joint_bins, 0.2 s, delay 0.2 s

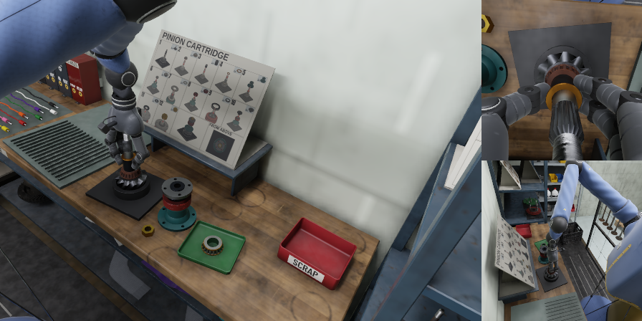R joints 122 6 -113 119 -58 19 76, 550 128 127, -1 0 -100, -59 81 1, 27, tips 0 -25 176, 15 24 178, -15 25 177. Torso joints 672. Base. Camera 528 -716 744, 33 74 -59, 94 -33 11

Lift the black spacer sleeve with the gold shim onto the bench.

133 130 131 128 126 134 128 20 128 128 128 128 128 128 128 128 128 128 128 128 128
